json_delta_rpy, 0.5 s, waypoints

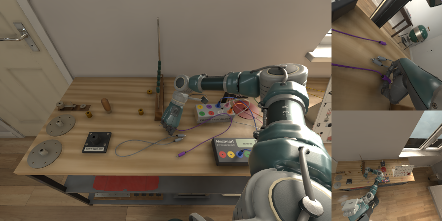R 454 -261 4, 18 17 -97, -70 72 0, 2, tips 18 34 107, 20 56 107, 6 45 63, -10 43 56, -22 42 51. Base. Camera 120 -44 597, 56 -33 -76, -51 -86 0

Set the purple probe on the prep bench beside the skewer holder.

{"arm": {"position": {"x": -0.8, "y": 0.0, "z": -5.7}, "rotation": {"roll": 0.0, "pitch": -0.1, "yaw": 0.0}, "grip": 0.00, "thumb": {"thumb_x": 2.1, "thumb_y": 7.1, "thumb_z": -3.3}, "index": {"index_x": 0.6, "index_y": -7.0, "index_z": -4.2}, "ring": {"ring_x": -0.1, "ring_y": 0.3, "ring_z": -0.2}, "little": {"little_x": 0.7, "little_y": -0.8, "little_z": 0.7}}, "base": {"forward": 0.3, "left": 0.7, "turn_left": 0.0}}
